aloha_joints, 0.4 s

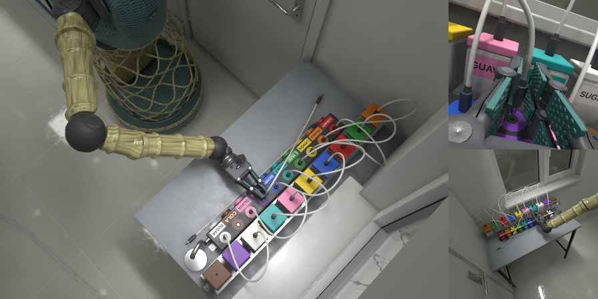R joints 110 35 39 103 -10 67 135, 957 -232 127, 100 -6 0, -6 -100 0, 14. Torso joints 564. Base. Camera 1115 -548 1630, -23 22 -95, 74 67 -2
[1.925, 0.612, 0.676, 1.794, -0.179, 1.175, 2.361, 0.13, 0.564, 0.000, 0.000, 0.000]

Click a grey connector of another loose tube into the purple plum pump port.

[1.901, 0.613, 0.676, 1.782, -0.204, 1.187, 2.375, 0.00, 0.564, 0.000, 0.000, 0.000]
